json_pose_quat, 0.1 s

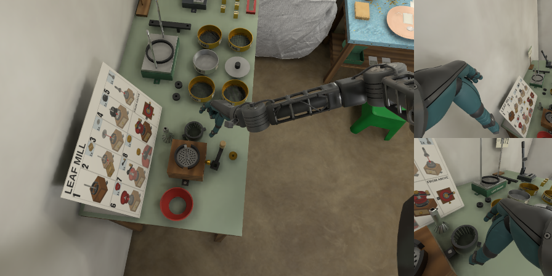R 487 -444 68, 46 24 -85, 48 -88 1, 57, tips 15 -2 124, 15 96 126, 6 44 75, -10 40 66. L 650 40 703, 3 -33 -94, -77 60 -23, 96, tips 15 12 123, 21 -106 124, 4 -106 125, -13 -107 122. Camera 439 7 1022, 4 -38 -92, -99 -12 1
{"right": {"position": [0.487, -0.444, 0.068], "rotation": [0.061, -0.933, -0.238, -0.264], "gripper": 0.057, "thumb": [0.015, -0.002, 0.124], "index": [0.015, 0.096, 0.126], "middle": [0.006, 0.044, 0.075], "ring": [-0.010, 0.040, 0.066]}, "left": {"position": [0.650, 0.040, 0.703], "rotation": [0.058, 0.419, -0.892, 0.157], "gripper": 0.096, "thumb": [0.015, 0.012, 0.123], "index": [0.021, -0.106, 0.124], "middle": [0.004, -0.106, 0.125], "ring": [-0.013, -0.107, 0.122]}}

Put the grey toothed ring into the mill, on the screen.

{"right": {"position": [0.507, -0.435, 0.055], "rotation": [0.062, -0.932, -0.238, -0.266], "gripper": 0.058, "thumb": [0.015, -0.003, 0.125], "index": [0.015, 0.096, 0.125], "middle": [0.006, 0.043, 0.074]}}
